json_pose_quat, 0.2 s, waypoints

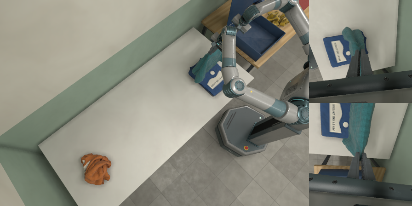R 661 -161 1237, 20 -5 -98, 95 -24 20, 7. L 717 54 1237, 20 -5 -98, 95 -24 21, 5. Base. Camera 602 967 2425, 19 -29 -94, -84 -54 -1
{"right": {"position": [0.661, -0.161, 1.237], "rotation": [0.081, 0.786, 0.609, 0.062], "gripper": 0.007}, "left": {"position": [0.717, 0.054, 1.237], "rotation": [0.081, 0.785, 0.611, 0.065], "gripper": 0.005}, "base": [0.000, 0.000, 0.000]}

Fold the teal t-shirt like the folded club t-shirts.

{"right": {"position": [0.671, -0.163, 1.236], "rotation": [0.082, 0.789, 0.606, 0.060]}, "left": {"position": [0.727, 0.052, 1.237], "rotation": [0.082, 0.788, 0.607, 0.065], "gripper": 0.000}}
